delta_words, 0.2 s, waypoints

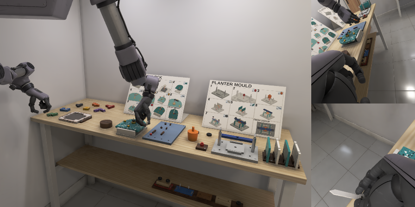R -39 416 1048, 37 75 -55, -90 44 -1, 8, tips 15 35 124, 21 57 126, 5 60 125, -12 43 55, -28 40 51. L -595 396 1105, 6 99 -14, -99 4 -10, 14, tips 15 -26 109, 23 -67 110, 5 -43 74, -11 -40 66, -27 -38 59. Base. Camera 511, 1 28 96, 100 -2 0

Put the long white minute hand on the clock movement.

R left 3 up 2 away 5 tipnear 2 cw 7 tipright 5 close 8t501509497i500494498m500497499r500500500l500500500 L right 0 open 1t500500500i500500500m500500500r500500499l500500500 B500500500
